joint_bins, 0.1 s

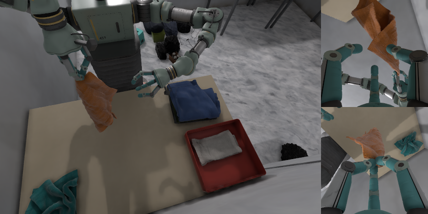R joints 142 13 -115 62 -90 119 -112, 528 -94 490, 21 0 -98, 42 -90 9, 0, tips 0 -5 143, 10 4 146, -7 2 147. L joints 107 55 -114 110 -8 34 -11, 493 80 291, 14 -96 -23, 99 14 0, 55, tips 0 36 147, 31 -18 147, -31 -17 146. Torso joints 307. Base. Camera 887 47 897, -41 16 -90, 26 96 5

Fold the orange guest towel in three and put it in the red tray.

128 128 128 128 128 128 128 51 128 128 128 128 128 128 128 128 128 132 129 126 142 134 104 138 98 128 128 128 128 128 128 128 128 128 128 128 128 128
